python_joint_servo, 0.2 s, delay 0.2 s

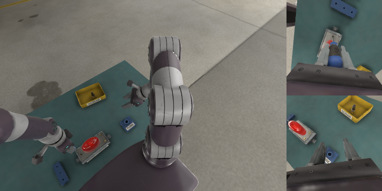R joints 41 12 57 100 84 47 14, 385 -256 178, 51 52 -69, 72 -70 1, 50. L joints -20 12 35 111 -7 21 -51, 354 89 188, 3 4 -100, 98 21 3, 30. Torso joints 869. Base. Camera -4 -49 854, 43 -38 -82, -66 -75 0
right.servo_j([0.713, 0.213, 0.990, 1.751, 1.459, 0.819, 0.247])
right.gripper.move(0.050)
left.servo_j([-0.357, 0.210, 0.614, 1.935, -0.122, 0.374, -0.884])
left.gripper.move(0.030)
torso.move(0.869)
base.move(0.000, 0.000, 0.000)

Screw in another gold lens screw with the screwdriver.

left.servo_j([-0.355, 0.179, 0.599, 1.930, -0.100, 0.430, -0.615])
left.gripper.move(0.021)
